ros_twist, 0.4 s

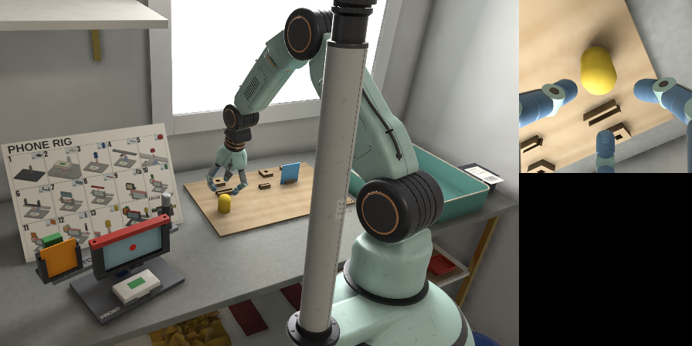R 547 89 103, 22 3 -98, 84 50 21, 55, tips 0 -35 147, 31 18 147, -30 18 147. Base. Camera -469 579 772, 75 -45 -48, -47 -88 8

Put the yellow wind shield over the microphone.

twist: {linear: {x: 0.000, y: -0.003, z: -0.045}, angular: {x: 0.00, y: 0.01, z: 0.00}}
gripper: {position: 0.054}
thumb: {thumb_x: 0.000, thumb_y: 0.000, thumb_z: 0.000}
index: {index_x: 0.000, index_y: 0.000, index_z: 0.000}
middle: {middle_x: 0.000, middle_y: 0.000, middle_z: 0.000}
cmd_vel: {linear: {x: 0.000, y: 0.000}, angular: {z: 0.000}}
